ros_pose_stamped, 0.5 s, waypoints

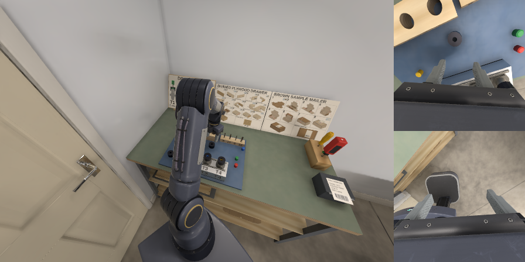R 391 -278 1197, 0 0 -100, 0 -100 0, 110. L 421 451 994, 0 0 -100, 14 -99 0, 55. Base. Head 54 45. Camera 21 66 1597, 42 57 -71, 80 -59 0
right_pose: {position: {x: 0.3911, y: -0.2784, z: 1.1966}, orientation: {x: -1.000, y: 0.000, z: 0.001, w: 0.000}}
right_gripper: {position: 0.1100}
left_pose: {position: {x: 0.4205, y: 0.4508, z: 0.9938}, orientation: {x: -0.998, y: -0.070, z: 0.002, w: 0.002}}
left_gripper: {position: 0.0555}
base: {forward: 0.0000, left: 0.0000, turn_left: 0.000}
head: {pan: 0.934, tilt: 0.784}

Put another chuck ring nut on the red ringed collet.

right_pose: {position: {x: 0.3911, y: -0.2784, z: 1.1966}, orientation: {x: -1.000, y: 0.000, z: 0.001, w: 0.001}}
left_pose: {position: {x: 0.4490, y: 0.4739, z: 0.9209}, orientation: {x: -0.920, y: -0.392, z: 0.000, w: 0.001}}
head: {pan: 0.932, tilt: 0.783}
